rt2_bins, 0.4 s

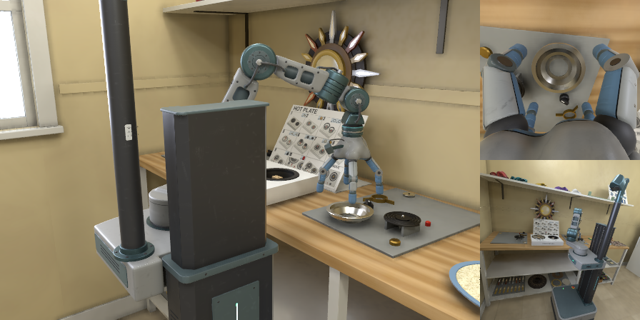R -100 -486 103, 0 0 -100, 73 -68 0, 151, tips 0 -85 158, 85 0 158, 0 85 158, -85 0 158. Base. Camera -915 457 505, 80 -54 -25, -57 -82 -2

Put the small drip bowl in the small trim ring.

0 128 128 128 128 128 128 14 128 128 128 128 128 128 128 128 128 128 128 128 122 128 128
